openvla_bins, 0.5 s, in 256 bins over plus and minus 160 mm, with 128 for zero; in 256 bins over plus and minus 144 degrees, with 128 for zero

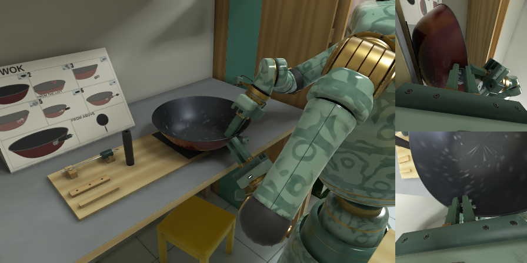R 96 5 869, -52 80 32, 51 -1 86, 9. L 103 35 857, -54 -80 26, 51 -56 -65, 12. Base. Camera 537, 1 -87 -50

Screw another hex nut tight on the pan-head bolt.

128 128 128 128 128 128 15 127 129 132 146 155 119 27 128 128 128
